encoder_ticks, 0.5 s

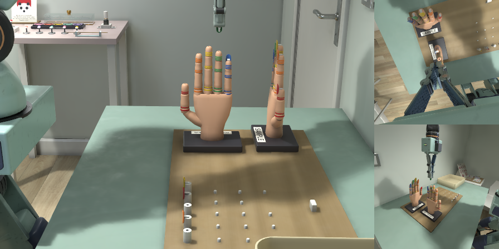R joints -26 26 20 80 -9 75 42, 440 337 319, 0 0 -100, 7 -100 0, 2. Torso joints 354. Base. Camera 456 -952 546, -6 93 -35, 100 7 0
1755,2347,2272,2962,1947,2900,2522,2,354,0,0,2048

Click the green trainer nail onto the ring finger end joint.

1754,2357,2268,2997,1942,2856,2526,0,354,0,0,2048
